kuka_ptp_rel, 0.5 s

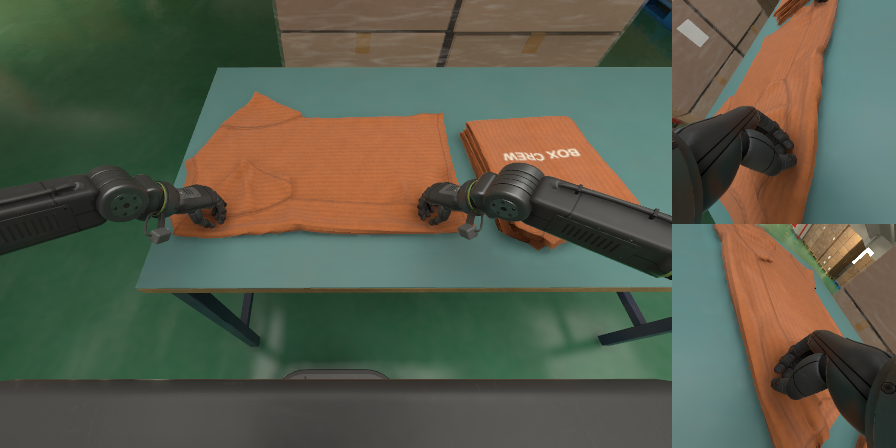R joints 49 65 -72 116 57 -44 15, 464 -202 16, 0 0 -100, 77 64 0, 6, tips 13 30 104, 18 49 105, 3 49 105, -11 50 102, -23 51 92. L joints 77 73 -105 112 78 -29 -4, 456 260 15, 0 0 -100, -71 71 0, 6, tips 12 -30 104, 18 -48 105, 3 -49 105, -11 -49 102, -23 -51 92. Torso joints 690. Base. Head 0 58. Camera 121 0 545, 53 0 -85, 0 -100 0

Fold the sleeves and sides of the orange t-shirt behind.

R: PTP_REL {A1 -0.52, A2 0.67, A3 0.04, A4 1.08, A5 -0.74, A6 0.11, A7 0.77}
R: GRIP(6.4)
L: PTP_REL {A1 -0.25, A2 0.63, A3 0.06, A4 0.96, A5 -0.97, A6 -0.03, A7 0.79}
L: GRIP(6.3)
L: SET_middle({middle_x 0.0, middle_y 0.1, middle_z 1.5})
